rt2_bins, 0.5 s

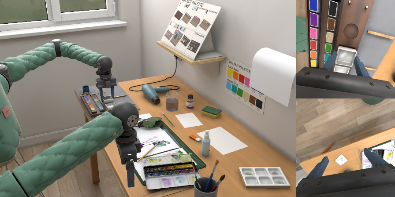R 608 -607 191, 0 0 -100, 0 100 0, 110. L 643 262 63, 0 0 -100, 99 16 0, 53. Base. Camera 483 -1450 857, 21 88 -43, 97 -24 -2

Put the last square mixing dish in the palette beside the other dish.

0 128 128 128 128 128 128 0 127 128 125 128 128 128 155 128 128 128
